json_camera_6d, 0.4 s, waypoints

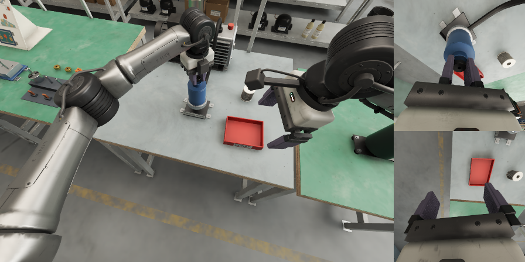R 165 -20 361, -24 40 89, -3 -91 40, 94. L 0 -189 592, 0 47 88, 87 -44 23, 24. Camera 620, 0 -47 -88
{"right": {"position": [0.165, -0.020, 0.361], "rotation": [-0.971, -0.067, -0.228, -0.032, -0.914, 0.405], "gripper": 0.094}, "left": {"position": [0.000, -0.189, 0.592], "rotation": [-0.497, -0.767, 0.405, 0.868, -0.439, 0.234], "gripper": 0.024}}

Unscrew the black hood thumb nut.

{"right": {"position": [0.164, -0.020, 0.361], "rotation": [-0.971, -0.067, -0.228, -0.032, -0.914, 0.405], "gripper": 0.094}, "left": {"position": [0.000, -0.189, 0.592], "rotation": [-0.985, -0.155, 0.080, 0.174, -0.869, 0.462], "gripper": 0.000}}
